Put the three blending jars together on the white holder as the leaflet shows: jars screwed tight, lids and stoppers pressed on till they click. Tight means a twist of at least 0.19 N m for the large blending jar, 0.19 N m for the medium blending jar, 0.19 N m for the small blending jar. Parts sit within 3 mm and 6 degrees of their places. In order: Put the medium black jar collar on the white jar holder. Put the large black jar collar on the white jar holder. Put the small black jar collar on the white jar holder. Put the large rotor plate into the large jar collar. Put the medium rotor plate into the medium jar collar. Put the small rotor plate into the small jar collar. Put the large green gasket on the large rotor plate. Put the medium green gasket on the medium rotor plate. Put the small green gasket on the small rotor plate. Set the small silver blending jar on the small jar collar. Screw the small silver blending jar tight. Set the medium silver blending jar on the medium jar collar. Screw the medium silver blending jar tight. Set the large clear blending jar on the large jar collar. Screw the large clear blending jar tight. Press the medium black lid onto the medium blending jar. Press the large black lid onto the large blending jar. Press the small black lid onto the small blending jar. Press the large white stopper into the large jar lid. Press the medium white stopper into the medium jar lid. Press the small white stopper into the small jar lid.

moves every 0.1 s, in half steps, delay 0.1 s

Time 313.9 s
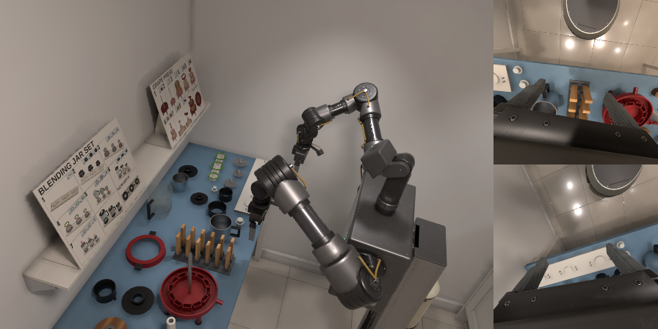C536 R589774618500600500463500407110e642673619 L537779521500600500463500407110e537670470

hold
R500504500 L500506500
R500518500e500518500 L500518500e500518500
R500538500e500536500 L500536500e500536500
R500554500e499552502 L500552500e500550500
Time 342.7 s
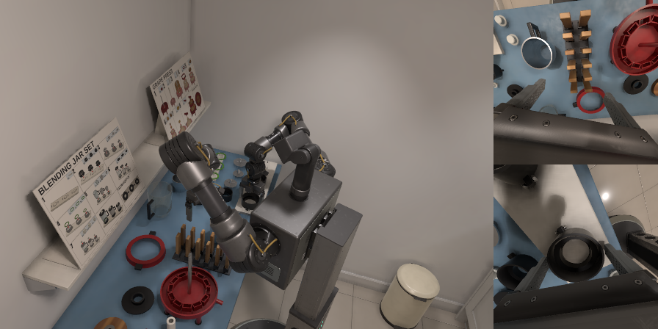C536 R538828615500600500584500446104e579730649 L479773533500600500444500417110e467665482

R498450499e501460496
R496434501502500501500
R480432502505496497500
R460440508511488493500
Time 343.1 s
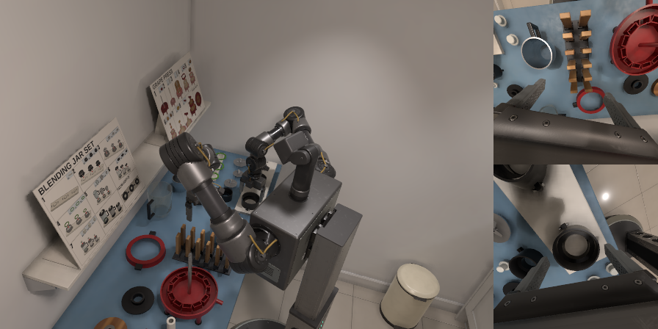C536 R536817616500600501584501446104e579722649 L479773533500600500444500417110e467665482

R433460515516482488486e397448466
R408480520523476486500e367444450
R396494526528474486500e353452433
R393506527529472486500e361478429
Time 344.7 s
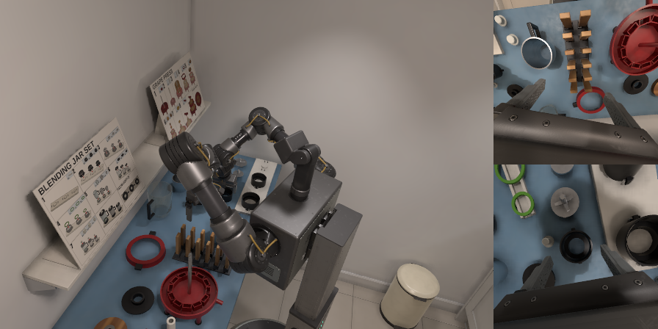C536 R505822626509594533597500474090e538719629 L479773533500600500444500417110e467665482

R504538514
R504540514
R505534512
R503526509
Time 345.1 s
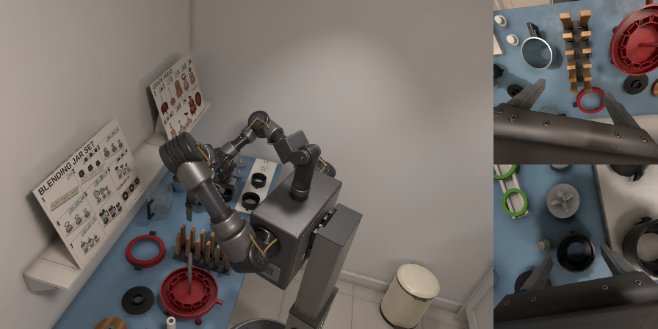C536 R506829629509594533597500474090e538725630 L479773533500600500444500417110e467665482

R502520507502500501460
R501510504502500501460
R500504500500500500460
R500500500500500500460
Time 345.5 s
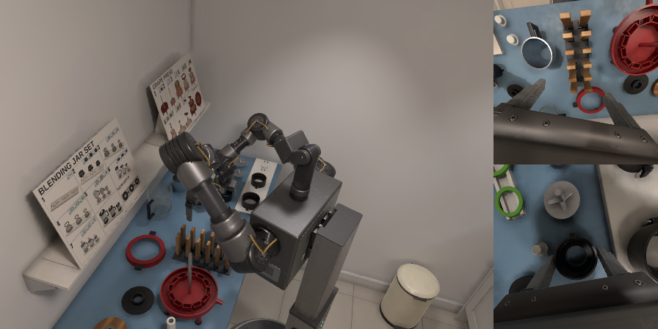C536 R506832630509594534597500474072e538727630 L479773533500600500444500417110e467665482

R501500498500500500490
R501500498500500500490
R500496500500500500490
R502478501
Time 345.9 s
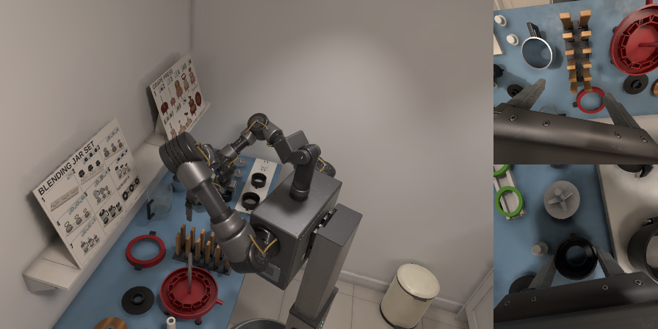C536 R506832629509594534597500474071e538727630 L479773533500600500444500417110e467665482

R505456506e510464503
R521432526e535444517
R540420548e560434529
R564420577
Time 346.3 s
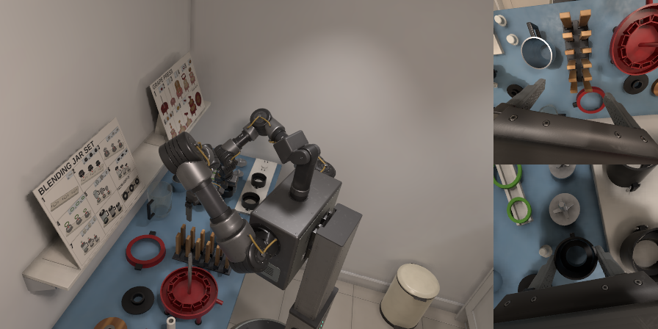C536 R509821634508594534597501475071e544717633 L479773533500600500444500417110e467665482

R580430594
R589444610
R593456613e625472541
R593470613
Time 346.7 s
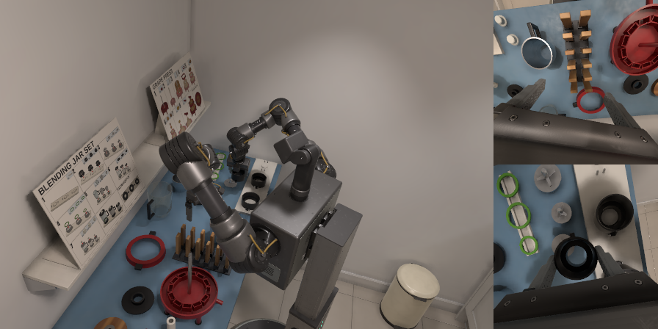C536 R525810653508594533597500475071e566710643 L479773533500600500444500417110e467665482

R594480615e622512532
R596492616
R596504616e607540521
R595518613e592544514
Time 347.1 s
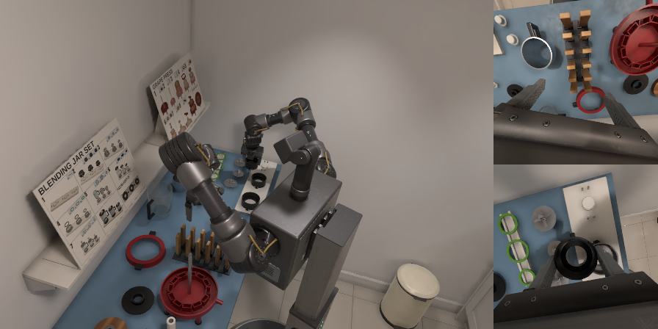C536 R542807676509594533597500475071e589713649 L479773533500600500444500417110e467665482

R590530608e581556510
R575540590e556554507
R560548571e538556506
R536548547e518542503
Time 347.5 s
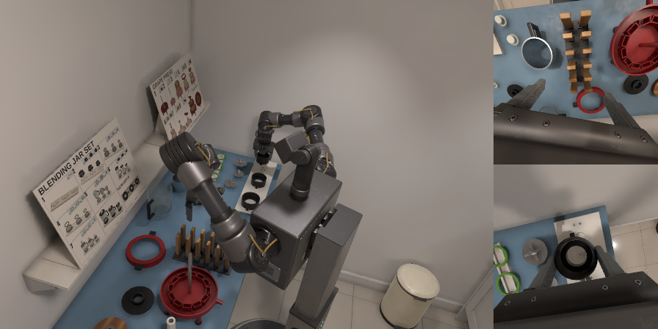C536 R557815694509594533597500474071e601723650 L479773533500600500444500417110e467665482

R519542527e505538504
R503526509
R500512500
hold
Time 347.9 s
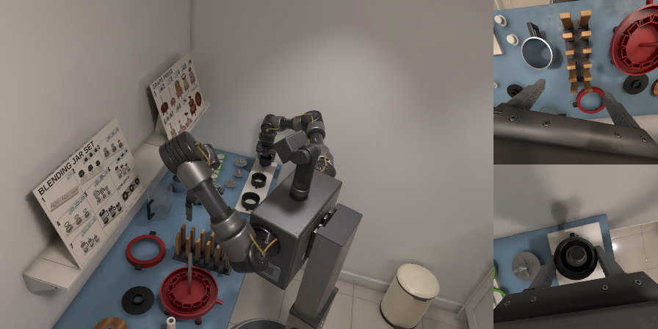C536 R560821698509594533597500474071e602728651 L479773533500600500444500417110e467665482

hold
hold
R500504500
R499510502
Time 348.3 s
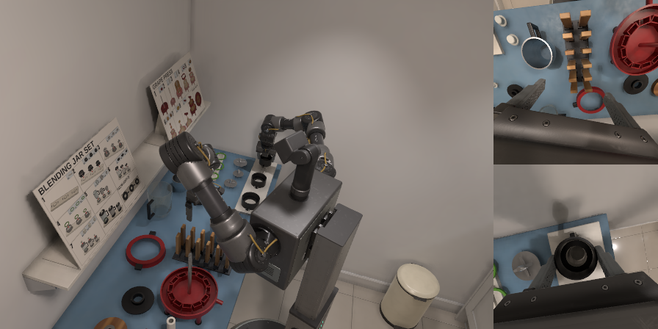C536 R560821698509594534597500474071e602728651 L479773533500600500444500417110e467665482

R500516500
R498520499
R499522497
R500520500
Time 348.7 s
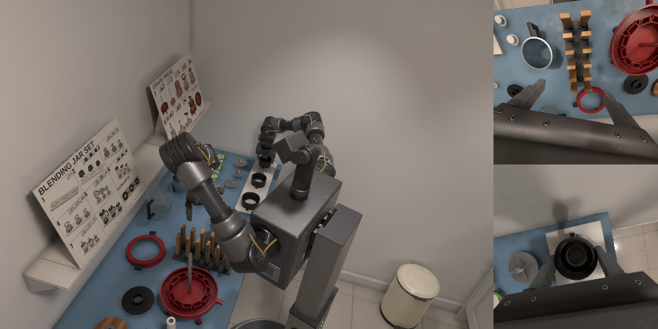C536 R559825698509594533597500474071e601730651 L479773533500600500444500417110e467665482

R500514500
R500512500500502500500
hold
hold
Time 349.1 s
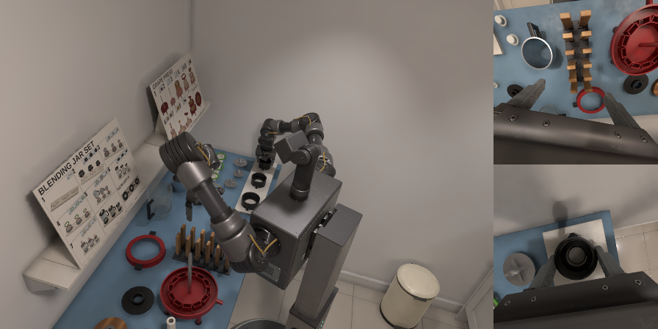C536 R560827698509594533597500474071e600731651 L479773533500600500444500417110e467665482

R498500499
hold
hold
R498500499500500500513
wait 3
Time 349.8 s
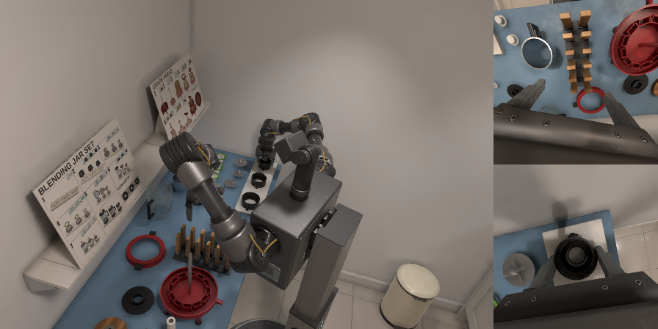C536 R559827698509594533597500474078e600731651 L479773533500600500444500417110e467665482

hold
hold
R502488501
R502468501
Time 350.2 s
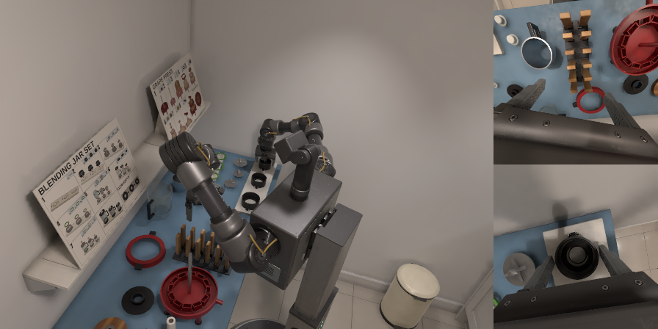C536 R559827698509594533597500474084e600731651 L479773533500600500444500417110e467665482

R496444499
R488426498500498500500
R463426499500492500500
R429438501500484500500
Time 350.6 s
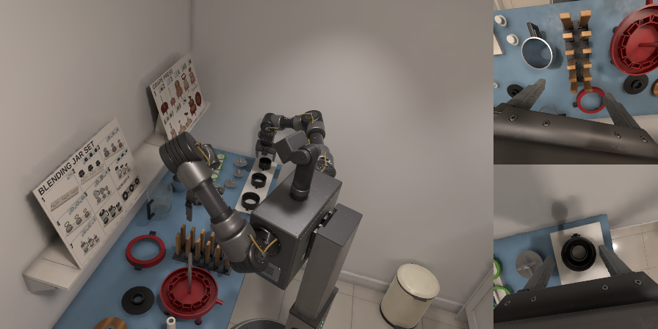C536 R557815698508594534597500476084e602726651 L479773533500600500444500417110e467665482

R393464502498478499460
R370488506499474497460e390490495
R370510508500474500460e385500492
R387526513500476500460
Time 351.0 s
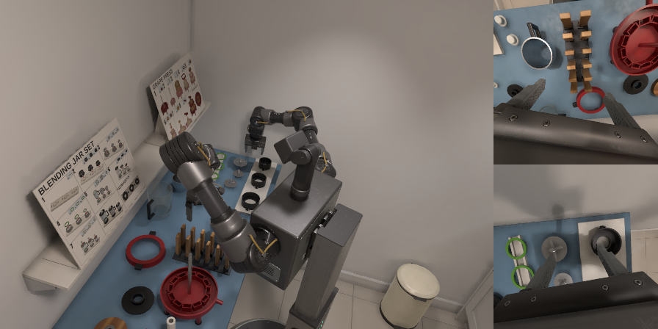C536 R535811698503594534600500491064e583724650 L479773533500600500444500417110e467665482

R424538514500482500468
R457542516
R485534514
hold
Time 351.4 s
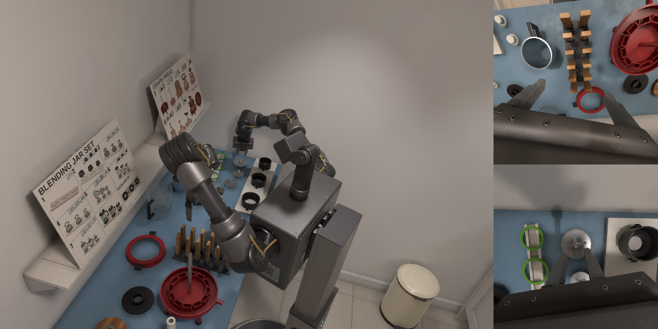C536 R524818701501594534600499499032e571729647 L479773533500600500444500417110e467665482

R499504502
hold
hold
R503510503502498501500
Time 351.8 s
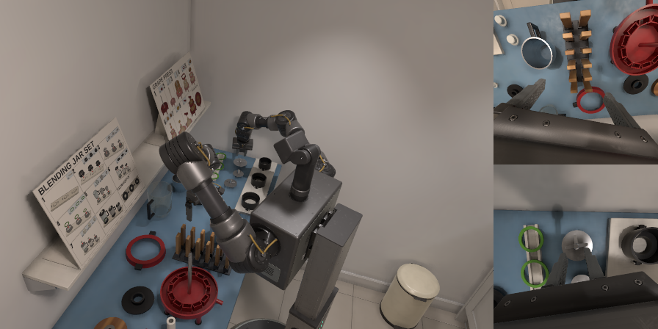C536 R524818701501594534600500499032e571729647 L479773533500600500444500417110e467665482

R504520508
R503534511
R500538513
R500538513
